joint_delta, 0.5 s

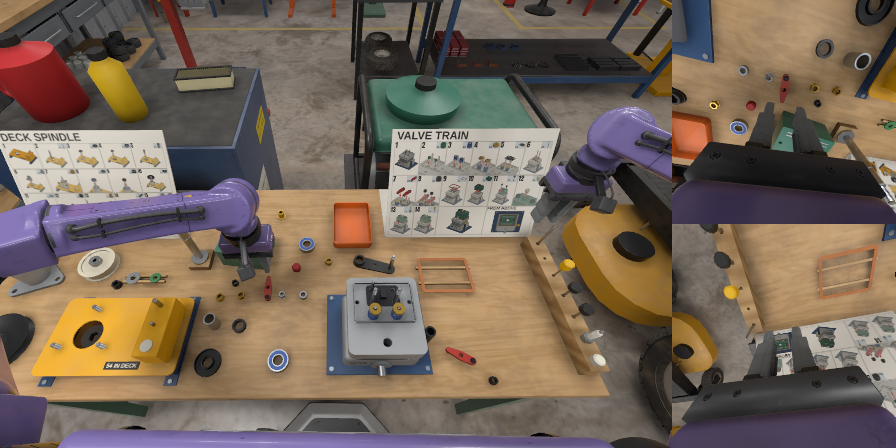R joints 120 64 48 83 -47 -93 39, 533 -452 208, 0 1 -100, -2 100 1, 24. L joints 93 52 72 115 -68 -90 95, 440 179 132, 0 0 -100, -7 100 0, 28. Torso joints 808. Base. Camera 124 1 716, 60 1 -80, 1 -100 0

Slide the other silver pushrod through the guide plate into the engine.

R341412537195562543271500 L500501500501500500500500 B500500500
